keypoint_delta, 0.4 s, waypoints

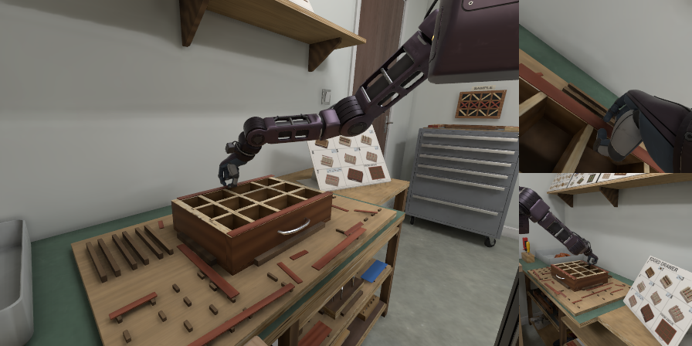R -99 223 694, -9 99 -8, -67 0 75, 7, tips 14 24 91, 15 50 92, 5 38 52, -8 35 47, -18 35 43. Base. Camera 322, 0 25 97, 100 0 0

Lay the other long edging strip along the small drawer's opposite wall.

R502496499506501493494501506t499494501i499508499m500500502r500500502l501499501 B500500500
